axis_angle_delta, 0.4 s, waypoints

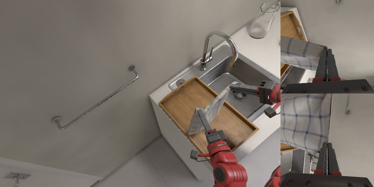R 503 -438 1263, 86 28 -43, 44 3 90, 2. L 503 -261 1261, 89 -40 -21, 26 7 96, 3. Camera 339 -16 1924, 51 -14 -85, -56 -81 -20

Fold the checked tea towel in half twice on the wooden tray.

right position: 0.3 0.1 -1.2; rotation: -0.77 0.62 -0.14 7.5; gripper: 0.0
left position: 0.3 0.1 -1.4; rotation: 0.86 -0.52 0.00 3.6; gripper: 0.0
